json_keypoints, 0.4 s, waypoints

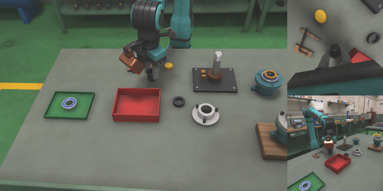R 505 -73 51, 0 1 -100, 65 76 0, 33. Camera 1178 55 662, -67 -16 -73, -16 98 -7
{"arm": {"points": [505.0, -74.1, 171.5, 487.5, -93.7, 51.4, 522.0, -53.2, 51.5]}}

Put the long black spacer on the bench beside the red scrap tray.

{"arm": {"points": [505.0, -80.4, 151.4, 498.6, -87.5, 31.4, 511.9, -72.3, 31.4]}}
